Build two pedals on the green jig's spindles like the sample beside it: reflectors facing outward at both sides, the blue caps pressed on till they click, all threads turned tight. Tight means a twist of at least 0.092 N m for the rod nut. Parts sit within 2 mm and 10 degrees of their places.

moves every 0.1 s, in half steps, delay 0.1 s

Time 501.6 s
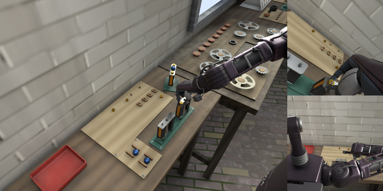C544 R538641386500600500433500574007t516526605i513553607m505538559r492535552l482534547e617577387

Rt488504500i511496500
Rt491506500i508494499
Rt498507500i502493499
Rt505509499i496491498
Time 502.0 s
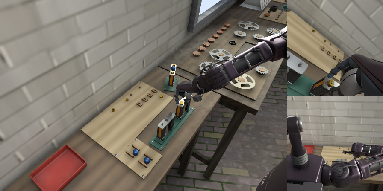C544 R538642386500600500433500574002t503529605i524549607m505538559r492535552l482534547e617577387

Rt508511498i494489497
Rt509506499i496492498
Ri497493498
Rt509506498i497493497
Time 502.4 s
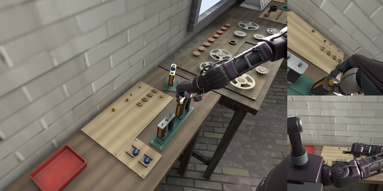C544 R538641386500600500432500574000t505533605i521546607m505538559r492535552l482534547e617577387

Ri496492497
Rt509508497i496492496
Ri496491496
Rt509510496i496491496
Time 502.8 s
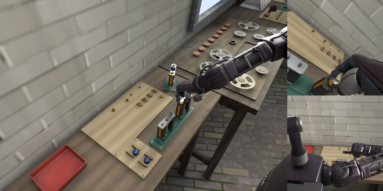C544 R538641386500600500432500574000t508530605i518548607m505538559r492535552l482534547e617577387

hold
hold
Rt504500500i499501500
Rt503497500i499504500
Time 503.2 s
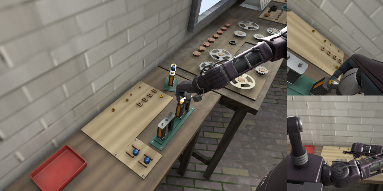C544 R538641386500600500432500574002t513529605i514550606m505538559r492535552l482534547e617577387

Rt502496500i499504500
Rt498497500i501503500
Rt492499500i506501500
Rt488503500i510497500
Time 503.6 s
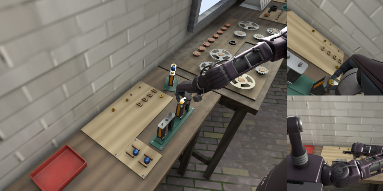C544 R539642386500600500433500574008t515525605i513554606m505538559r492535552l482534547e617577387

Rt489505500i510495500
Rt496507500i505494500
Rt503509499i499492499
Rt508510498i495489497
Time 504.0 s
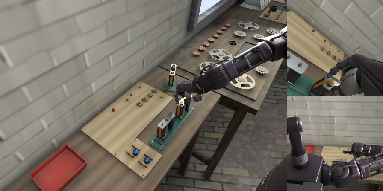C544 R539642386500600500433500574002t503529605i524550607m505538559r492535552l482534547e617577387

Rt510507499i495491498
Ri496493498
Ri496493497
Rt508506498i496492497
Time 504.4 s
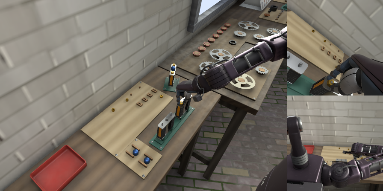C544 R538641386500600500432500574000t507532605i521546607m505538559r492535552l482534547e617577387

Rt509508497i496493497
Ri496493496
Rt509511496
Rt509512496i498492496
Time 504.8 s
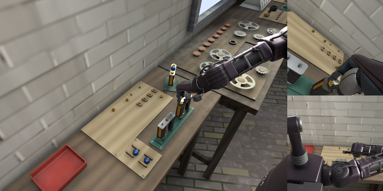C544 R538641386500600500432500574001t508529605i518547607m505538559r492535552l482534547e617577387

hold
Rt504500500i497500500
Rt504498500i498503500
Rt503496500i498504500
